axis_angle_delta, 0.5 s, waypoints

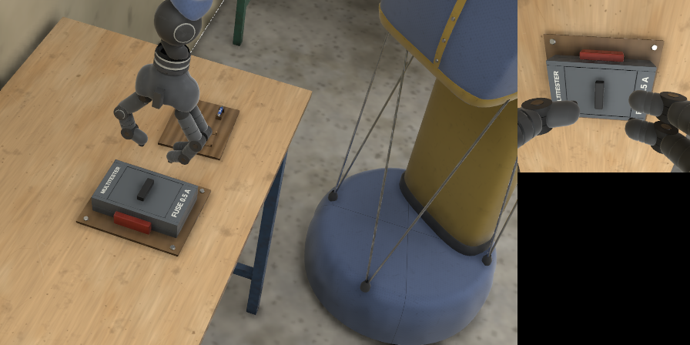R 842 51 130, 15 6 -99, -63 78 -4, 44, tips 0 -34 158, 15 33 161, -15 33 160. Base. Camera 1354 1005 1243, -42 -54 -73, -85 52 10

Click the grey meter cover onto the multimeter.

position: -3.7 -1.2 4.8; rotation: 0.29 -0.96 0.00 12.3; gripper: 4.5; thumb: 0.0 0.0 0.1; index: 0.0 0.0 -0.1; middle: 0.0 0.0 0.0
base: 0.0 0.0 0.0
